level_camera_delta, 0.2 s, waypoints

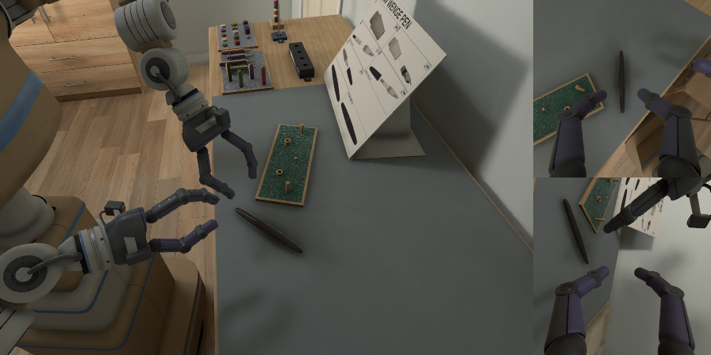R -110 400 306, 82 24 52, 17 -97 17, 36, tips 0 -27 146, 0 26 146. L -72 441 412, 46 80 -37, -63 0 -78, 45, tips 0 31 146, 0 -31 147. Base. Camera 560, -3 72 69, 100 5 0

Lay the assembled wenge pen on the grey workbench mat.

done
